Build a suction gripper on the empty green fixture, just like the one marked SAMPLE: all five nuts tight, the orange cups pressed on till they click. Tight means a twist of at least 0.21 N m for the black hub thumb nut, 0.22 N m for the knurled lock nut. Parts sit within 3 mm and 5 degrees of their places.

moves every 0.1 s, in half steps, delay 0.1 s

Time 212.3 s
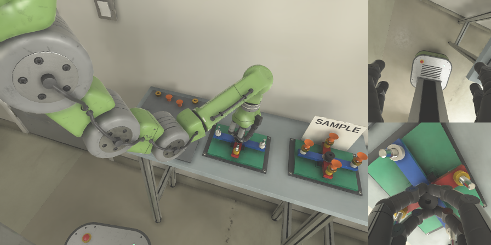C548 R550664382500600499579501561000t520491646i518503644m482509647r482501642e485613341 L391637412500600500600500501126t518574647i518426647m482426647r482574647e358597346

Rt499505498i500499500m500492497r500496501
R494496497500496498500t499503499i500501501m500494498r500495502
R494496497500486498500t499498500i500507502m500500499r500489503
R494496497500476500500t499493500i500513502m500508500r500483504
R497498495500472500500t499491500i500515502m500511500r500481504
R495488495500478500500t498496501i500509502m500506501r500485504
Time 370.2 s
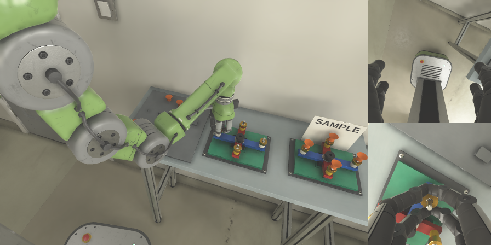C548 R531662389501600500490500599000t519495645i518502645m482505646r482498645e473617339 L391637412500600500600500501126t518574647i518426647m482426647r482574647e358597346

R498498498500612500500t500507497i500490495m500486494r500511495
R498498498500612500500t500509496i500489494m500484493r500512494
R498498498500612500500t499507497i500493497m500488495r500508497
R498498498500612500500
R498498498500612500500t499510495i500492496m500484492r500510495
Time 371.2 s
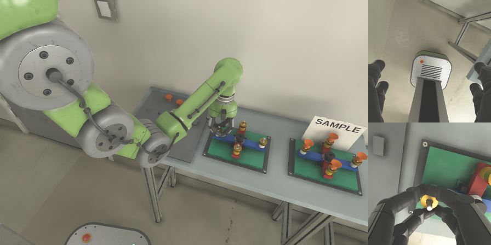C548 R531662389500600499600500491000t518490647i518498643m482509648r482502644e474618340 L391637412500600500600500501126t518574647i518426647m482426647r482574647e358597346

Rm500478489
hold
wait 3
R498494498500492500500i500492496m500478489r500509495
R498494498500482500500t500509495i500500499m500486493r500501498
R498496498500472500500t500498497i500513502m500500496r500487501
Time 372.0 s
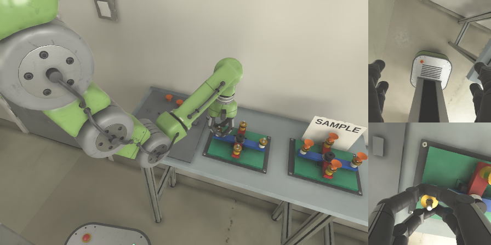C548 R531662389500600499600500495000t518489648i518498643m482511649r482502644e474618340 L391637412500600500600500501126t518574647i518426647m482426647r482574647e358597346

R498496498500462500500t500492499i500521504m500508498r500479503
R496492497500434500500t500492499i500523504m500509499r500478504
R496488497502406500500i500526505r500476505
R496492499500390500500i500513502r500488502
R498492500500386500500i500502500r500498500
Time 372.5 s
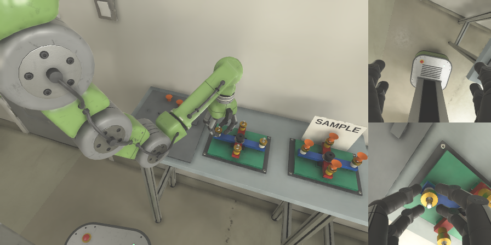C548 R531661389500600499591500541022t518481646i518519646m482518647r482481647e474617340 L391637412500600500600500501126t518574647i518426647m482426647r482574647e358597346

R498492500500384500500i500497500r500503500
R500492498500392500500
R511496494500430500500
R522496492500472500500
R520498491
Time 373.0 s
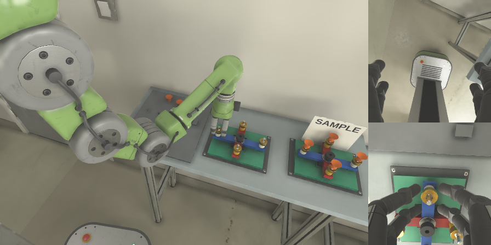C548 R532660388501600500524500597024t518480646i518521647m482520647r482480647e474616339 L391637412500600500600500501126t518574647i518426647m482426647r482574647e358597346

R513498494
hold
hold
hold
hold
R498498500t500502501i500496500m500497500r500504500
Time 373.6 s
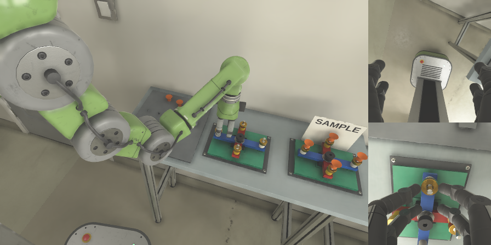C548 R535660387501600500522500598024t518480646i518521647m482520647r482480647e476616340 L391637412500600500600500501126t518574647i518426647m482426647r482574647e358597346

Rt500504501i500494500m500494500r500506500
Rt500505500i500497500r500506500
R498498500t500500499i500500499m500494499r500506499
Rm500494500r500506500
Rm500495500r500506500
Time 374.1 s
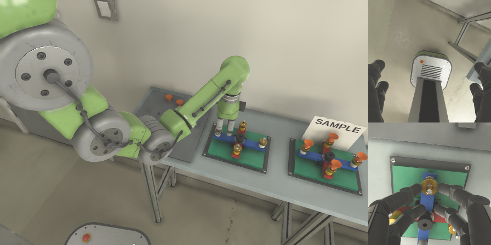C548 R535660388501600500522500598022t518481647i518519647m482513647r482487647e477615340 L391637412500600500600500501126t518574647i518426647m482426647r482574647e358597346

Rm500495500r500505500
Rm500494500r500506500
Rm500495500
Rt500506498i500491497m500492496r500509496
hold
